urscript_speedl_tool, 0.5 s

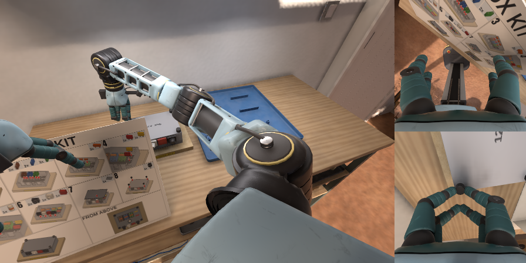R -287 447 516, -8 100 -2, 16 0 -99, 11, tips 19 -13 130, 19 14 130, -19 5 127, -19 -5 127. L -276 279 144, 0 100 0, 51 0 86, 112, tips 19 66 131, 19 -66 131, -19 -66 131, -19 66 131. Base. Head -59 45. Camera 544, 0 71 70, 100 0 0

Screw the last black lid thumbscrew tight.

speedl(in_tool([0.019, -0.033, -0.002, 0.18, -0.01, 2.16]), a=5) # right
rq_move(255) # right
set_thumb([0.000, 0.000, 0.000]) # right
set_index([0.000, 0.000, 0.000]) # right
set_middle([0.000, 0.000, 0.000]) # right
set_ring([0.000, 0.000, 0.000]) # right
speedl(in_tool([0.000, 0.000, 0.000, 0.00, 0.00, 0.00]), a=5) # left
rq_move(0) # left
set_thumb([0.000, 0.000, 0.000]) # left
set_index([0.000, 0.000, 0.000]) # left
set_middle([0.000, 0.000, 0.000]) # left
set_ring([0.000, 0.000, 0.000]) # left
set_base([0.000, 0.000, 0.000])
set_head([0.00, 0.00])
